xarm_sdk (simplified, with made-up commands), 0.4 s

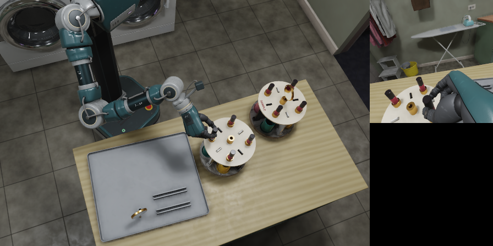R 671 -86 1057, 55 50 -67, 67 -74 0, 6, tips 15 31 124, 16 59 126, 7 45 63, -10 43 56, -22 42 51. Base. Camera 853 -566 2175, -23 35 -91, 75 66 7
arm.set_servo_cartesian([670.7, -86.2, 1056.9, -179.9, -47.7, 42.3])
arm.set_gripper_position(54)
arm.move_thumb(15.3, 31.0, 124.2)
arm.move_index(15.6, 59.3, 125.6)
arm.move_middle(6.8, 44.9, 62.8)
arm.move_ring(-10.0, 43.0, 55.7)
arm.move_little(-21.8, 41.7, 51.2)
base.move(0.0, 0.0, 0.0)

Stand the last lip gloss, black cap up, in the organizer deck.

arm.set_servo_cartesian([670.6, -85.9, 1054.2, -180.0, -47.8, 42.3])
arm.set_gripper_position(0)
arm.move_thumb(16.6, 46.6, 119.5)
arm.move_index(17.9, 44.4, 120.4)
arm.move_middle(6.8, 44.8, 62.7)
arm.move_ring(-10.1, 43.3, 55.4)
arm.move_little(-21.2, 41.0, 51.3)
base.move(0.0, 0.2, 0.0)
